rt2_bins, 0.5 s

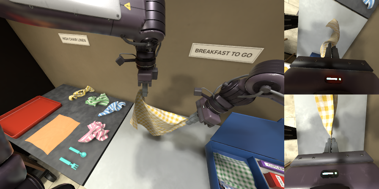R 435 -142 309, 3 41 -91, 100 -7 0, 2. L 457 71 425, -1 0 -100, 99 15 -1, 2. Base. Head 12 40. Camera 139 16 689, 75 16 -64, 21 -98 0

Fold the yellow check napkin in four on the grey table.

0 134 91 161 76 131 139 255 119 120 105 128 127 90 254 128 128 128 128 128
